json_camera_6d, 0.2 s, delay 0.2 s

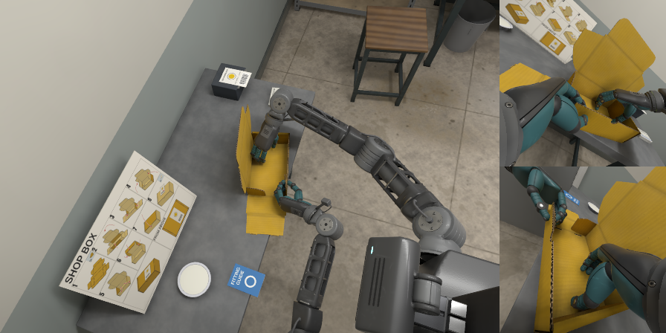R 68 -52 1315, 6 44 90, -60 73 -32, 57, tips 14 10 124, 21 82 125, 4 83 125, -13 83 121. L 131 59 1220, -6 -69 72, 99 -16 -7, 3, tips 14 -41 121, 21 -59 124, 4 -60 124, -13 -61 122. Base. Camera 1973, -8 -44 -89
{"right": {"position": [0.068, -0.052, 1.315], "rotation": [0.798, 0.518, -0.308, -0.600, 0.734, -0.319], "gripper": 0.057, "thumb": [0.014, 0.010, 0.124], "index": [0.021, 0.082, 0.125], "middle": [0.004, 0.083, 0.125], "ring": [-0.013, 0.083, 0.121]}, "left": {"position": [0.131, 0.059, 1.220], "rotation": [-0.158, -0.703, -0.694, 0.986, -0.156, -0.067], "gripper": 0.003, "thumb": [0.014, -0.041, 0.121], "index": [0.021, -0.059, 0.124], "middle": [0.004, -0.060, 0.124], "ring": [-0.013, -0.061, 0.122]}, "base": [0.000, 0.000, 0.000]}

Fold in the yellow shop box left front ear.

{"right": {"position": [0.072, -0.043, 1.325], "rotation": [0.798, 0.512, -0.316, -0.598, 0.736, -0.316], "gripper": 0.057, "thumb": [0.015, 0.014, 0.125], "index": [0.022, 0.088, 0.125], "middle": [0.004, 0.083, 0.126], "ring": [-0.013, 0.083, 0.121]}, "left": {"position": [0.126, 0.066, 1.218], "rotation": [-0.112, -0.700, -0.705, 0.993, -0.096, -0.063], "gripper": 0.009, "thumb": [0.015, -0.039, 0.120], "index": [0.021, -0.060, 0.123], "middle": [0.004, -0.063, 0.124], "ring": [-0.012, -0.063, 0.122]}, "base": [0.000, 0.000, 0.000]}
